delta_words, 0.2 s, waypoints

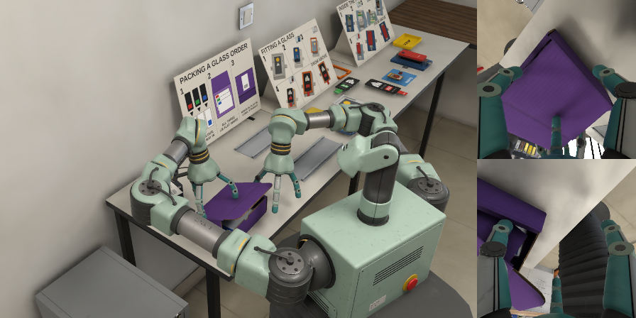R 111 1049 1215, -8 96 -27, 82 -9 -56, 142, tips 0 -82 147, 71 41 147, -71 41 146. L -83 1023 1166, 19 98 -11, -65 21 73, 123, tips 0 70 146, 57 -34 147, -62 -36 146. Base. Camera 1134, 0 60 80, 100 0 0

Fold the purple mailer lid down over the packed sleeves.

R right 3 down 3 away 3 cw 1 tipright 1t500499499i500500500m500500500 L right 5 down 19 near 5 tipnear 6 cw 1 tipright 2 close 2t500500500i504499500m506501502 B500500500
